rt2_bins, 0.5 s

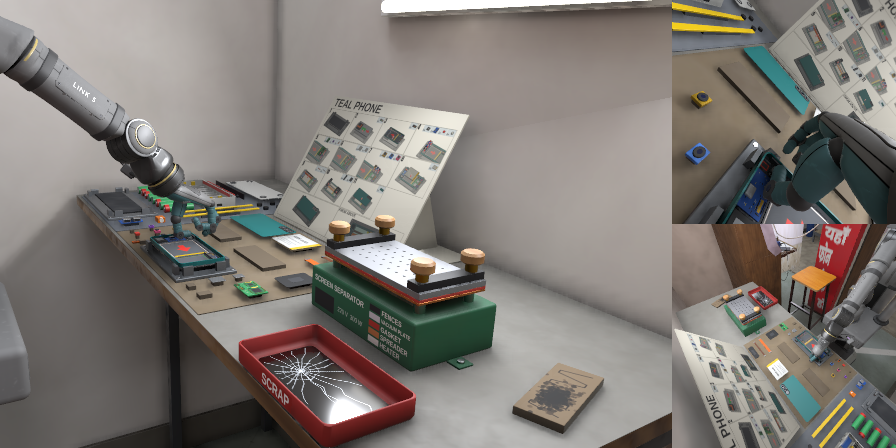R 483 92 17, 3 1 -100, 100 0 3, 10, tips 14 25 88, 14 57 92, 5 37 62. Base. Camera 98 -946 353, 53 80 -26, 84 -54 4

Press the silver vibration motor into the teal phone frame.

0 130 124 141 128 128 128 195 129 126 129 128 128 128 128 128 128 128 128 128
